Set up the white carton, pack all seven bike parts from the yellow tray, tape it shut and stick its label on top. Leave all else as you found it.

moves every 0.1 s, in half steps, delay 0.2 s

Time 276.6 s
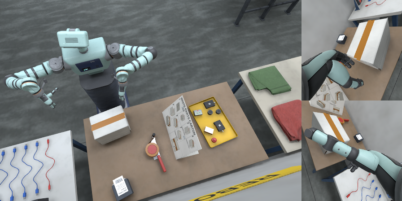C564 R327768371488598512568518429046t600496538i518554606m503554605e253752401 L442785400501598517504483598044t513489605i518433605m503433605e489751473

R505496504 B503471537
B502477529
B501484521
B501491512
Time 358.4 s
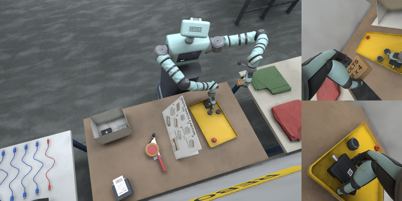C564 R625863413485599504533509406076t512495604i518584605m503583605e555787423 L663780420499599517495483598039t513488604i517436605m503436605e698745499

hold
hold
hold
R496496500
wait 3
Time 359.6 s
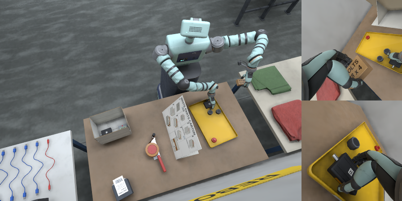C564 R624863413485599504533509406065t513501604i518579605m503578605e554788422 L663780420499599517495483598039t512488604i518437605m503437605e698745499

Rt500506500i500495500m500495500
Rt500501500i500499500m501500500
Rt500512500i500493500m501496500
Rt501524498i499486500m500493500
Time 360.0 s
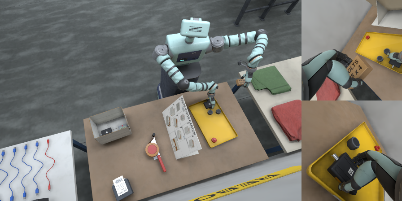C564 R624863413485599504533509406060t513503604i518575605m503575605e554788423 L663780420499599517495483598039t512488604i518437605m503437606e698745499

Rt502533495i499480499m500489499
hold
Rt502532494i500479498m500487498e497512501
hold
Re495516502
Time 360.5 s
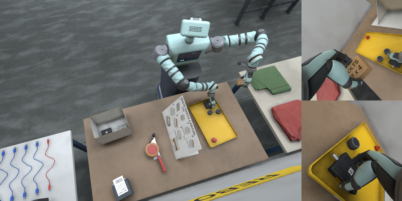C564 R624863413485599504533508406057t513506604i517574605m503575605e554788423 L663780420499599517495483598039t512488604i518437605m503437606e698745499

hold
Re497518503
hold
hold
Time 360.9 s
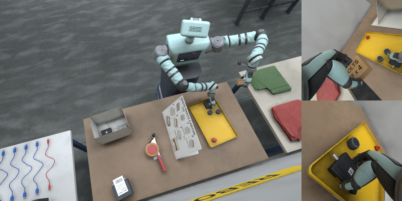C564 R624863413486599504533509406057t513506605i518574605m503575605e553791423 L663780419499599517495483598039t512488604i518437605m503437606e698745499

R497480501 L485482490499502504500
R497450501 L460460470492504510500
R496424500 L442448455490506511500
R491408501 L436446448490508511500t504469491i499519495
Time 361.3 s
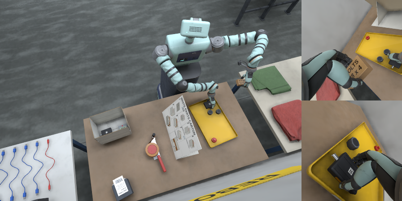C564 R624861413485599504533509406057t513506605i518574605m503575605e552790421 L660778417497599516496484599039t512488604i518437605m503437606e697745495

R478402502 L432450447490508511500
R458400499499498497500 L431456449491508507500
R446402497499496497500 L426468458495512502500e472488432
R440404495498496499500 L419488470499516497500t502470492
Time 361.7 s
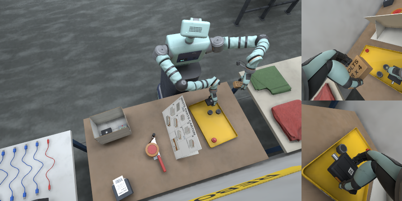C564 R621841413486599504533508406057t513506605i518574605m503575605e546778415 L646767405489599509503491600038t513488604i517437605m503437606e693744479

R439402492498498499500 L434516499503516492500
R441402487499498497500 L465544538507516488500
R442404483501496498500 L490558567509514486500
R442408478500496500500 L504560574509510486500
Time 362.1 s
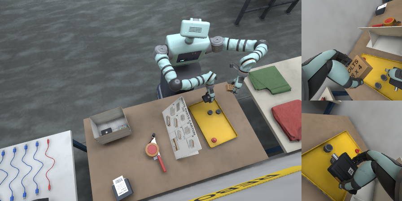C564 R608820410489599502536506407057t513506605i518574605m503575605e532763409 L632769401494599511514490598038t514488605i517437605m503437606e690743471

R438410471500496500500 L506544558508508490500
R434414465503496499500e420468498 L502518529
R427420460504494500500e416480501
R421428460504494500500e411486505
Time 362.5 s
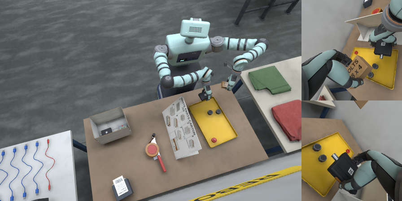C564 R596801405490599501539505408057t513506605i518574605m503575605e515753407 L633780414503599516520483596038t514488605i517437605m503437606e693744477

R413438465504494500500
R405446475506492500500
R399458484509492499500
R393470490509494499500 Lt501470491
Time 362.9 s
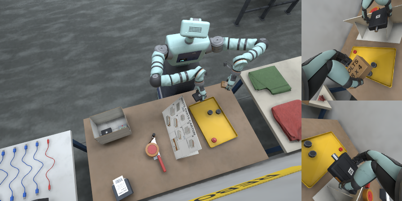C564 R578786396491599504544508410057t513506605i518574605m503575605e494750410 L633780414503598517520482596038t514488605i517437605m503437606e693744477

R390480498508494501500e397512541
R389486506508494501500e403518547
R390490510508494501500e406514559
R389492512508494501500
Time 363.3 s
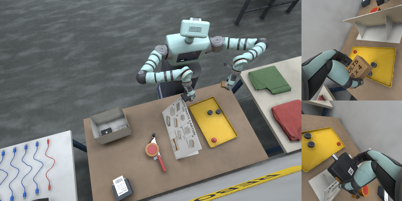C564 R555781395491599510549513414057t513506605i518574605m503575605e471752419 L633780414503598517520483596038t513488604i517437605m503437606e693744477

R414494513506494500500
R459496508
hold
hold
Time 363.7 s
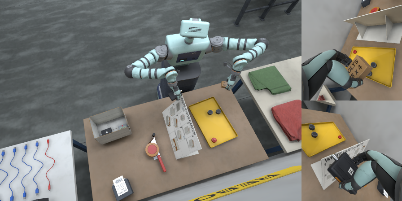C564 R534780397491599514553516416057t513506605i518574605m503575605e457753431 L633780415503598517520483596038t513488604i517437605m503437606e693744477

L502498501
hold
hold
hold
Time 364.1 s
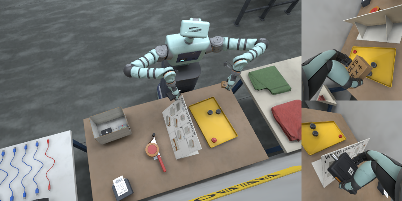C564 R534780396491599514552517417057t513506605i518574605m503575605e457753431 L633780414503598517520482596038t513488604i517437605m503437606e693744477

R500498504
hold
hold
hold
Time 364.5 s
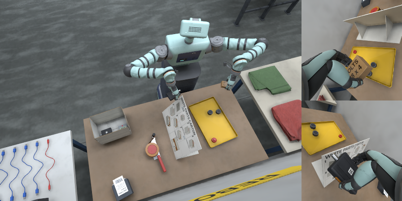C564 R534781397491599514552517417057t513506605i518574605m503575605e457753431 L633780414504598517520483596038t513488604i517437605m503437606e693744477

hold
B500497500
B500491499
Lt501470492m501512496 B500483499
B501477498
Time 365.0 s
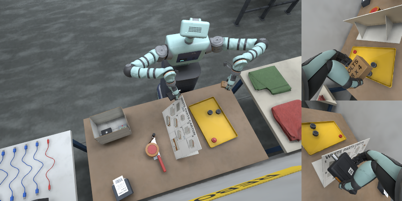C564 R534780397490599514552517417057t513506605i518574605m503575605e455753430 L633780414503598517520483596038t513488604i517437605m503437606e691744476

B501471497
B501465497
B501459497
B501453496
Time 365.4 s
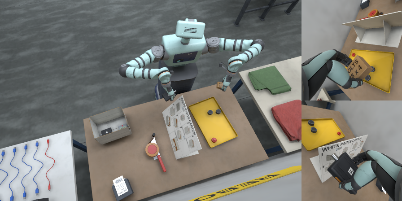C564 R522781395491599514552517416057t513506605i518574605m503575605e442753429 L620780411504598517521482596038t512488604i517437605m504437606e678744472

B501448496
B501445496
B501441495
B501437494
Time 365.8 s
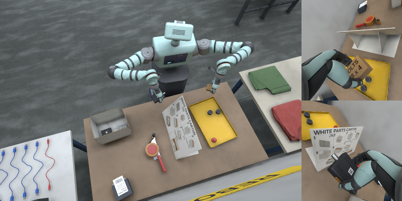C564 R499780391491599514551517416057t513506605i518574605m503575605e419753426 L598780407504598517522483596039t512488604i517437605m504437606e656744467

B501434495
B501432495
B501430494
B501429494
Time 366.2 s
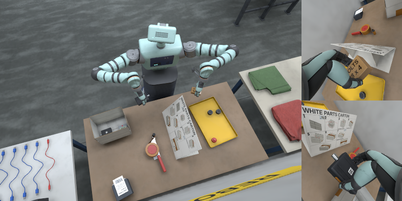C564 R469781386491599515549517415057t513506605i518574605m503575605e389753422 L568780400504598517524482596039t512488604i517437605m504437606e626744460

B501429494
B501430494
B501431494
B501432495
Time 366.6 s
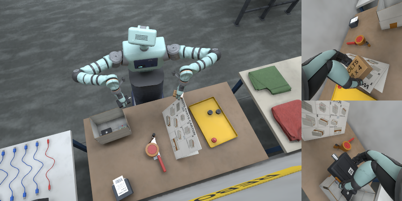C564 R435781382492599515548517414057t513506605i518574605m503575605e356753420 L535780394504598517526482595039t512488604i517437605m504437606e594744453

B502434495
B502437495
B501441495
B501445495
